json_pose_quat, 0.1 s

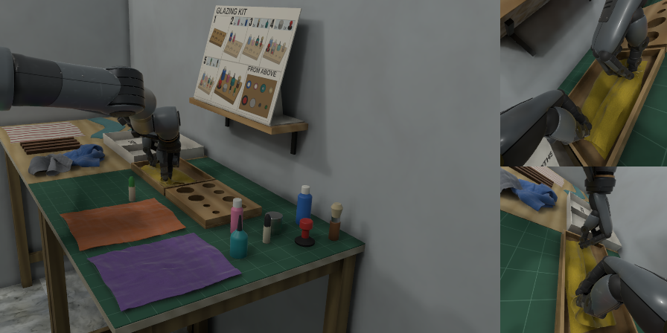R 622 152 33, -4 -6 -100, 53 84 -7, 0, tips 15 39 123, 24 52 125, 6 50 125, -14 43 57. L 644 301 31, -7 3 -100, -90 42 7, 0, tips 16 -45 123, 24 -51 125, 6 -46 124, -14 -43 56. Base. Camera 49 -1109 531, 55 77 -32, 82 -57 5
{"right": {"position": [0.622, 0.152, 0.033], "rotation": [0.013, -0.276, -0.960, 0.034], "gripper": 0.000, "thumb": [0.015, 0.039, 0.123], "index": [0.024, 0.052, 0.125], "middle": [0.006, 0.050, 0.125], "ring": [-0.014, 0.043, 0.057]}, "left": {"position": [0.644, 0.301, 0.031], "rotation": [0.021, 0.535, -0.844, -0.030], "gripper": 0.000, "thumb": [0.016, -0.045, 0.123], "index": [0.024, -0.051, 0.125], "middle": [0.006, -0.046, 0.124], "ring": [-0.014, -0.043, 0.056]}, "base": [0.000, 0.000, 0.000]}

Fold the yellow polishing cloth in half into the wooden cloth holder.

{"right": {"position": [0.622, 0.151, 0.031], "rotation": [0.014, -0.277, -0.960, 0.038], "thumb": [0.022, 0.075, 0.103], "index": [0.022, 0.030, 0.114], "middle": [0.006, 0.031, 0.112], "ring": [-0.013, 0.043, 0.056]}, "left": {"position": [0.644, 0.304, 0.029], "rotation": [0.020, 0.536, -0.843, -0.033], "thumb": [0.023, -0.082, 0.101], "index": [0.022, -0.028, 0.114], "middle": [0.006, -0.029, 0.112], "ring": [-0.013, -0.042, 0.057]}}
